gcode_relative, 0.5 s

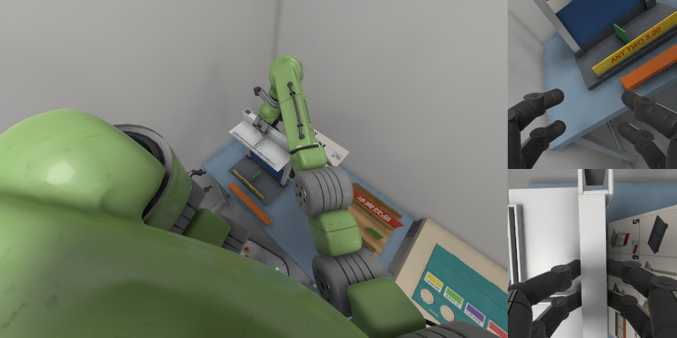R 526 229 337, 7 23 -97, 96 -27 1, 16, tips 18 -14 145, 18 18 146, -18 18 146, -18 -14 146. L 271 402 127, 82 -25 -52, -52 -70 -49, 57, tips 19 36 146, 18 -36 146, -18 -36 147, -18 36 146. Base. Camera 91 35 842, 43 24 -87, 49 -87 0

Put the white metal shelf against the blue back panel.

T1 G91 G1 X-0.2 Y-0.3 Z-13.9 A0.0 B0.0 C0.0 S1.4
T1 M100 (thumb) 0.0 0.0 0.9
T1 M100 (ring) 0.0 -0.8 1.0
T2 G91 G1 X0.0 Y0.0 Z0.0 A0.0 B0.0 C0.0 S56.9
